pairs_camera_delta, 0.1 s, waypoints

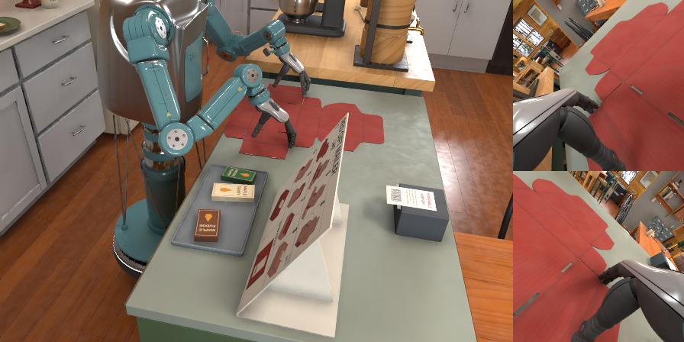R 51 -103 1446, -14 81 57, 97 23 -9, 96, tips 15 -12 123, 21 106 124, 4 106 126. L 129 -320 1775, -15 81 57, -97 -24 8, 96, tips 15 12 123, 21 -106 124, 4 -106 125. Base. Camera 739, 4 -83 -56

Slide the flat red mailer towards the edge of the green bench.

R: position x=-19 y=-5 z=+10 rotation rx=+0.1 ry=-3.5 rz=-1.3 thumb thumb_x=+0 thumb_y=+0 thumb_z=+0 index index_x=+0 index_y=+0 index_z=+0 middle middle_x=+0 middle_y=-1 middle_z=+0 | L: position x=-16 y=-6 z=+8 rotation rx=+0.0 ry=-2.7 rz=-1.5 thumb thumb_x=+0 thumb_y=+0 thumb_z=+0 index index_x=+0 index_y=+0 index_z=+0 middle middle_x=+1 middle_y=+0 middle_z=+1 | base forward=+0 left=+0 turn_left=+0.0
